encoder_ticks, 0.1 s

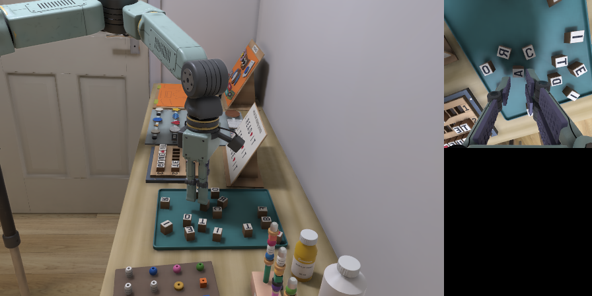R joints -62 99 101 103 84 77 -40, 718 100 48, 0 0 -100, 0 -100 0, 24. Torso joints 610. Base. Camera 942 -554 493, -24 86 -44, 95 30 6
1344,3174,3198,3223,3002,2926,1594,24,610,0,0,2048

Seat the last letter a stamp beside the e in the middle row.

1347,3165,3209,3223,3013,2917,1591,24,610,0,0,2048
